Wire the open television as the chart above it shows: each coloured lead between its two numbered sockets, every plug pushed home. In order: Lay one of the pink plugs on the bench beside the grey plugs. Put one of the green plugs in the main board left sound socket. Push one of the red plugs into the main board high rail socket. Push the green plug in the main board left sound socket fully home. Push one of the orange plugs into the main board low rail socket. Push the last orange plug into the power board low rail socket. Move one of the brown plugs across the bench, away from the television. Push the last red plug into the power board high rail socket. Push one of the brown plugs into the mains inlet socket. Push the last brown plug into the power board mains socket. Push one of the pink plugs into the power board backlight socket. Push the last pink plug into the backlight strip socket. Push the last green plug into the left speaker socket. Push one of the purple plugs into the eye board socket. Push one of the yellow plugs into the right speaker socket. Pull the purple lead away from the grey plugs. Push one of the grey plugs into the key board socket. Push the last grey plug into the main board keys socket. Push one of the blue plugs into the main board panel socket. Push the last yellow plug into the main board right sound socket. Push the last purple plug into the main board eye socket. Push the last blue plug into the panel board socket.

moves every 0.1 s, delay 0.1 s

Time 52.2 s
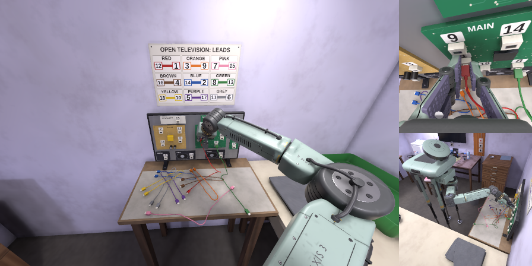C527 R503586409481568570597522505013e569555295 E497527

R499502511
R499502512
hold
hold
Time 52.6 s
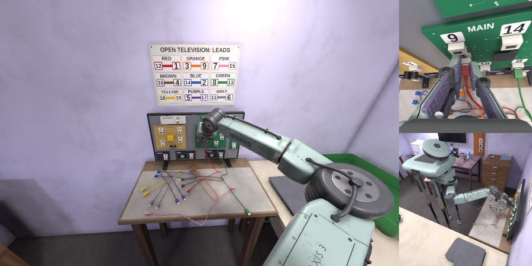C527 R503586409481569570597522505013e569556295 E497527

hold
hold
hold
R499502509
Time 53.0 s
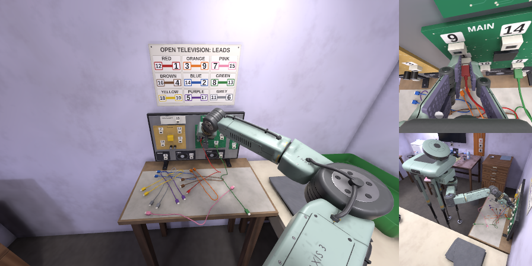C527 R503586409481569570597522505013e569556295 E497527

R499501506
R499501503
R500501501501501501510
R500501501500500501506
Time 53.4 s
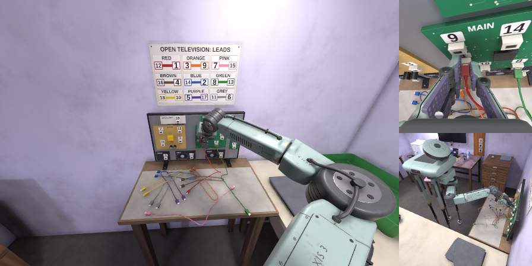C527 R503586408481568571597522505013e569555294 E497527

R499501501500500500500
hold
hold
R500501498
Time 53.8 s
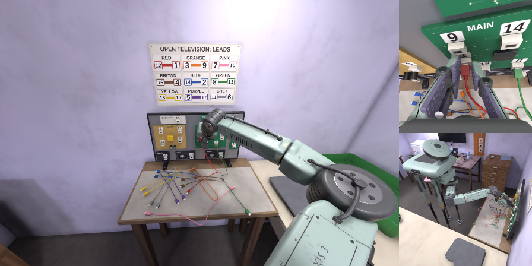C527 R503586408481568571597522504018e569555294 E497527

R500501496
R501501496
hold
R500500500
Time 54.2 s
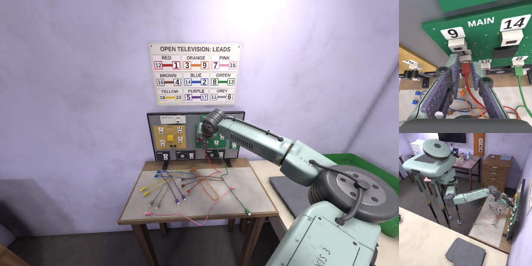C527 R503586407481568571597522504019e570555293 E497527

R499500500500500500481
hold
R500500500
Re499496499
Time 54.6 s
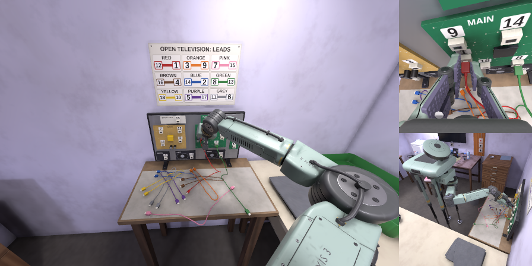C527 R503586407481568571597522504014e570555293 E497527

hold
hold
hold
hold
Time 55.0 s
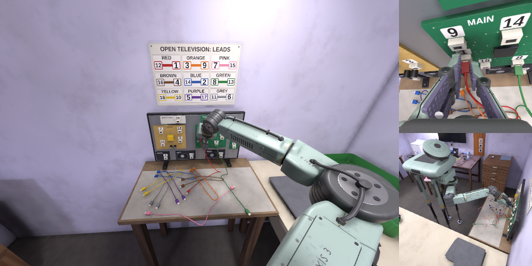C527 R503586407481568571597522504013e570555292 E497527

R500500501499500500500
R500500503496499500500
R500500505
R500501505501500500500
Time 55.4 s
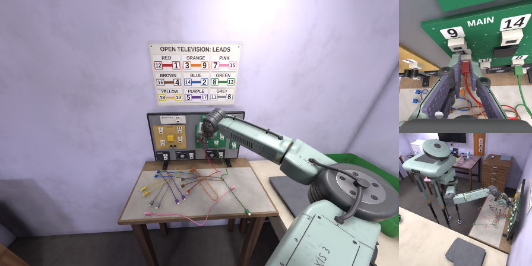C527 R503586407481570569597523504013e569555294 E497527

R500501505504501500500
R500501505504501501500
R500501506
R500501508502500500500
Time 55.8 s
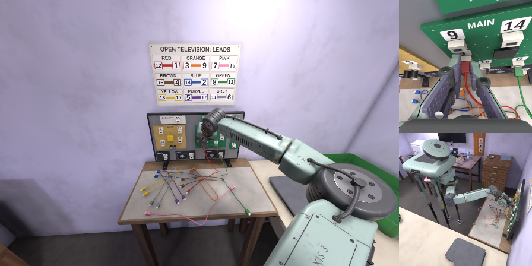C527 R503586408481569570597523505013e569555294 E497527

R500501509
R499501509
R499501510
R499501510
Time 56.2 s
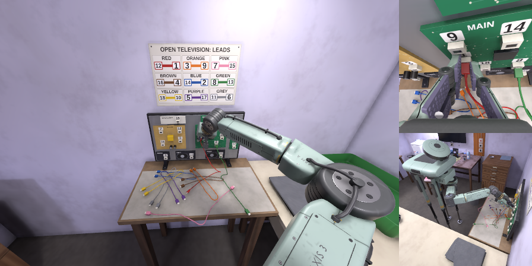C527 R503586409481569570597522505013e569555294 E497527

R500502501500500500500
R500501501501501501500
hold
R499501502
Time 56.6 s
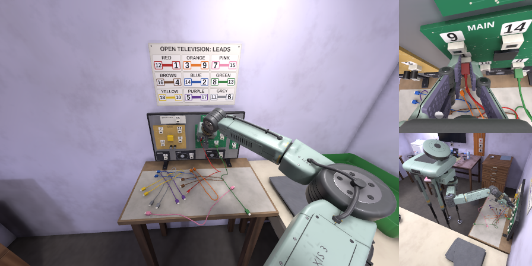C527 R503586408481569570597523505013e569555294 E497527

hold
hold
R500500500500500500500
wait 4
R500500500500500500510
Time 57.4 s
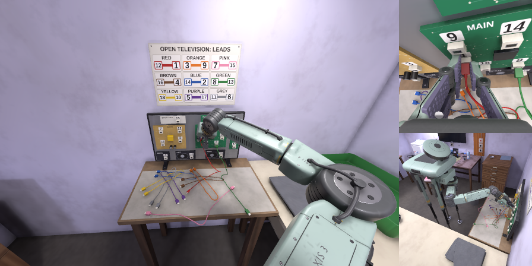C527 R503586408481568570597523505013e569556294 E497527

R500500500500500500509
hold
hold
hold
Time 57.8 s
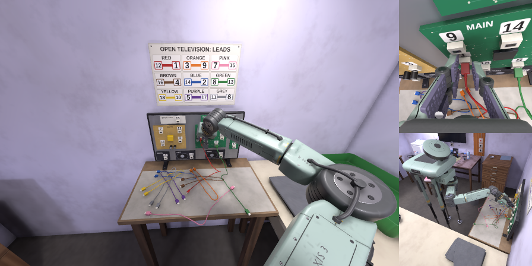C527 R503586408481568570597523504022e569556294 E497527

hold
R500500498
R500500493501500500500
R502498483502500500500
R504496471e513495476
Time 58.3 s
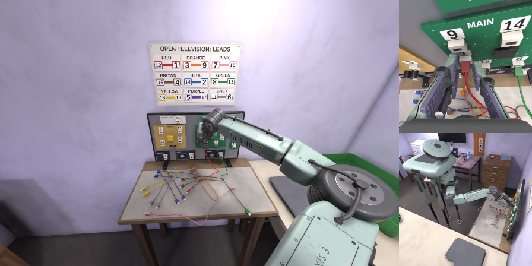C527 R503586407481568571597523505022e570556293 E497527

R506497461e515494469
R509500457e517496464
R518505462500500497500
R530510474501500495500
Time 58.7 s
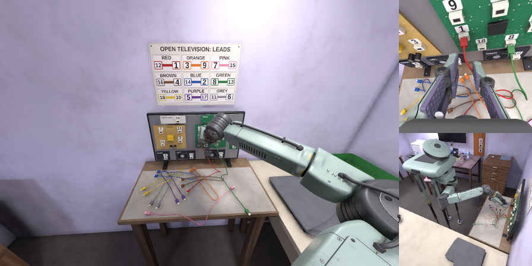C527 R505585392481567572597523505022e576554280 E497527

R537515491501500493500e511506475
R540519506501500491500
R533518520502500490500
R522517532502500490500
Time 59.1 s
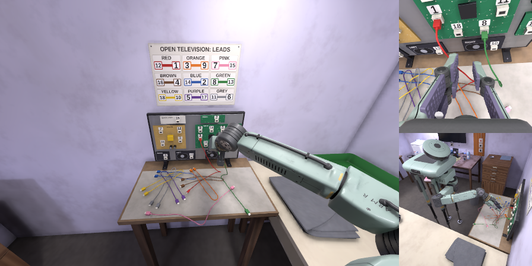C527 R519591387487567573599513505022e581556270 E497527

R510513534502500492500e491501526
R504509528501500494500e491499522
R501504517501500497500e494499514
R500501507
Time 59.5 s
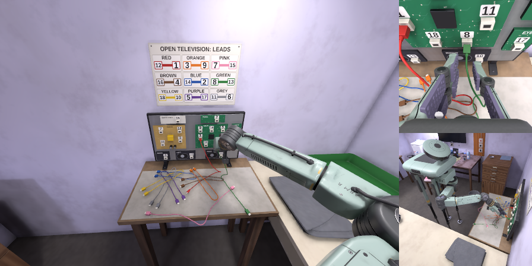C527 R526597399495566575600501506022e579558278 E497527

hold
hold
hold
R500501503500500499500
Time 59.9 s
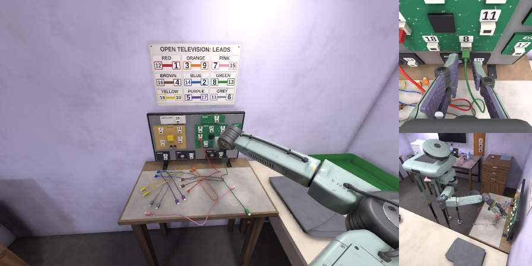C527 R526597401495566575600500506022e578558279 E497527

R500502507
R499504512499500500500
R499505515499500500500
R499504513
